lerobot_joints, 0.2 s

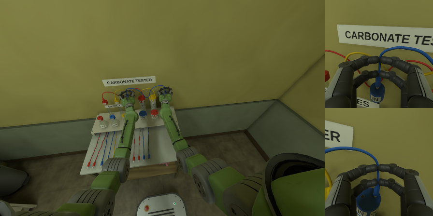R joints -12 30 -3 69 91 25 -27, 817 -131 299, 99 -16 5, -17 -96 21, 0, tips 18 -9 132, 18 6 132, -18 5 131, -18 -11 131. L joints -8 19 19 57 88 24 -9, 814 180 298, 98 22 5, 21 -98 4, 0, tips 18 9 131, 18 -6 132, -18 -8 132, -18 8 132. Torso joints 743. Base. Camera 111 -10 830, 68 -9 -73, -13 -99 0
{"right_j1.pos": -12.3, "right_j2.pos": 30.0, "right_j3.pos": -2.5, "right_j4.pos": 68.5, "right_j5.pos": 90.6, "right_j6.pos": 25.1, "right_j7.pos": -27.1, "right_grip.pos": 0, "right_thumb_x.pos": 18.1, "right_thumb_y.pos": -9.2, "right_thumb_z.pos": 131.8, "right_index_x.pos": 18.4, "right_index_y.pos": 6.0, "right_index_z.pos": 131.6, "right_middle_x.pos": -18.4, "right_middle_y.pos": 5.2, "right_middle_z.pos": 131.4, "right_ring_x.pos": -18.4, "right_ring_y.pos": -10.5, "right_ring_z.pos": 131.3, "left_j1.pos": -8.4, "left_j2.pos": 19.0, "left_j3.pos": 18.9, "left_j4.pos": 56.6, "left_j5.pos": 88.4, "left_j6.pos": 24.1, "left_j7.pos": -9.4, "left_grip.pos": 0, "left_thumb_x.pos": 18.3, "left_thumb_y.pos": 9.4, "left_thumb_z.pos": 131.4, "left_index_x.pos": 18.4, "left_index_y.pos": -6.3, "left_index_z.pos": 131.6, "left_middle_x.pos": -18.4, "left_middle_y.pos": -7.6, "left_middle_z.pos": 131.9, "left_ring_x.pos": -18.4, "left_ring_y.pos": 8.4, "left_ring_z.pos": 131.8, "t1.pos": 742.8, "forward.pos": 0.0, "left.pos": 0.0, "turn_left.pos": 0.0}

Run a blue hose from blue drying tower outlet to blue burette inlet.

{"right_j1.pos": -12.3, "right_j2.pos": 30.2, "right_j3.pos": -2.8, "right_j4.pos": 68.1, "right_j5.pos": 90.2, "right_j6.pos": 25.1, "right_j7.pos": -26.6, "right_grip.pos": 0, "right_thumb_x.pos": 18.1, "right_thumb_y.pos": -2.1, "right_thumb_z.pos": 127.7, "right_index_x.pos": 18.4, "right_index_y.pos": -4.9, "right_index_z.pos": 124.9, "right_middle_x.pos": -18.4, "right_middle_y.pos": -5.5, "right_middle_z.pos": 124.7, "right_ring_x.pos": -18.4, "right_ring_y.pos": -0.5, "right_ring_z.pos": 125.8, "left_j1.pos": -8.3, "left_j2.pos": 19.3, "left_j3.pos": 18.5, "left_j4.pos": 56.3, "left_j5.pos": 88.2, "left_j6.pos": 24.1, "left_j7.pos": -9.0, "left_grip.pos": 0, "left_thumb_x.pos": 18.3, "left_thumb_y.pos": 2.4, "left_thumb_z.pos": 127.4, "left_index_x.pos": 18.4, "left_index_y.pos": 3.7, "left_index_z.pos": 125.6, "left_middle_x.pos": -18.4, "left_middle_y.pos": 2.4, "left_middle_z.pos": 125.9, "left_ring_x.pos": -18.4, "left_ring_y.pos": -2.6, "left_ring_z.pos": 125.8, "t1.pos": 742.3, "forward.pos": 0.0, "left.pos": 0.0, "turn_left.pos": 0.0}
